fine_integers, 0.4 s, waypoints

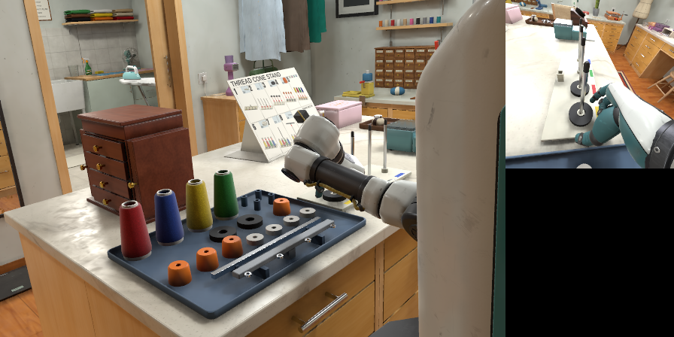R 474 -657 41, 39 -26 -88, -55 -84 0, 50, tips 15 2 124, 14 89 125, 6 44 67, -10 40 58, -22 40 54. Base. Camera 33 276 416, 56 -77 -29, -82 -57 -7
47353,-65718,4099,27963,-8343,6922,4955,1523,201,12449,1425,8891,12532,628,4421,6669,-984,4001,5847,-2213,4005,5361,0,0,0

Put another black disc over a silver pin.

51948,-51120,5629,29538,-4188,7355,4702,1520,392,12452,1525,8965,12533,627,4329,7416,-990,3989,6489,-2100,3899,5911,-12,-1,1
